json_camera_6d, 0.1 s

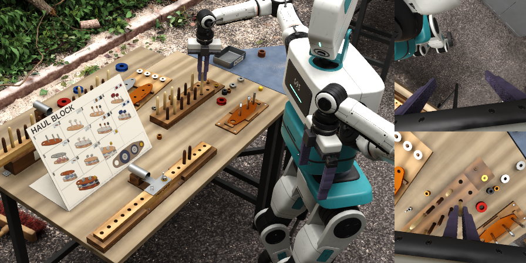R 21 -221 2251, -5 79 61, 100 0 7, 10. L 311 124 1493, -5 79 61, 21 61 -77, 128. Base. Camera 1319, 5 -79 -61
{"right": {"position": [0.021, -0.221, 2.251], "rotation": [-0.052, -0.612, 0.789, 0.998, 0.005, 0.070], "gripper": 0.010}, "left": {"position": [0.311, 0.124, 1.493], "rotation": [0.977, -0.091, 0.192, 0.207, 0.607, -0.767], "gripper": 0.128}, "base": [0.000, 0.000, 0.000]}

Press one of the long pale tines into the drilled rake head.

{"right": {"position": [0.023, -0.218, 2.217], "rotation": [-0.183, -0.588, 0.788, 0.983, -0.083, 0.166], "gripper": 0.000}, "left": {"position": [0.311, 0.124, 1.493], "rotation": [0.977, -0.091, 0.192, 0.207, 0.607, -0.767], "gripper": 0.128}, "base": [0.000, 0.000, 0.000]}
